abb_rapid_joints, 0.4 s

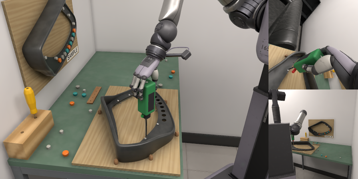R joints 139 28 20 109 71 16 -105, 548 -124 210, 5 1 -100, 96 27 5, 36, tips 23 16 104, 16 65 105, 2 65 105, -11 57 101. Torso joints 806. Base. Camera 904 401 583, -45 -75 -49, -85 52 -1
MoveAbsJ [138.8,28.1,19.9,109.2,70.6,16.0,-105.3], vmax, fine, tool0;
g_MoveTo 35.9;
Set_thumb [22.6,16.5,104.4];
Set_index [16.1,65.3,105.4];
Set_middle [2.0,64.7,105.3];
Set_ring [-10.9,56.9,101.4];
Set_torso [805.7];
Set_base [0.0,0.0,0.0];

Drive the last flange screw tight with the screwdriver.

MoveAbsJ [139.1,28.5,19.7,109.4,70.7,15.5,-105.7], vmax, fine, tool0;
g_MoveTo 22.2;
Set_thumb [16.1,33.2,101.1];
Set_index [17.1,52.1,103.4];
Set_middle [2.8,58.3,103.3];
Set_ring [-11.0,58.6,101.4];
Set_base [0.2,0.1,0.0];
